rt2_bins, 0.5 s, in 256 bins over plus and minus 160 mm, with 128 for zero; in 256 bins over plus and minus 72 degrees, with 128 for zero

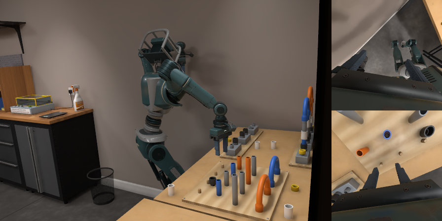R 108 -598 99, -1 -1 -100, -94 -35 1, 47. L 302 269 412, 0 -1 -100, -27 -96 1, 110. Base. Camera -539 -1703 585, 32 92 -21, 94 -34 -8

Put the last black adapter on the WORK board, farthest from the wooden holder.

0 64 68 122 129 128 156 145 128 128 128 128 128 128 0 128 128 128
